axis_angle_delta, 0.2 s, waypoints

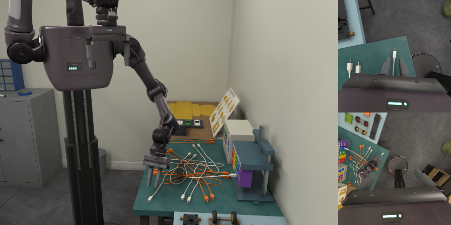R 442 36 591, 0 0 -100, 0 -100 0, 110. L 402 205 63, 31 -35 -88, -75 -67 0, 24. Base. Camera 1366 -211 706, -85 44 -29, 45 89 0

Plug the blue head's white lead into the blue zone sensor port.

right position: 0.0 0.1 0.0; rotation: 0.81 -0.59 -0.05 0.1
left position: 1.4 -1.6 -4.6; rotation: 0.69 0.40 0.61 0.2
base: 0.0 0.0 0.0
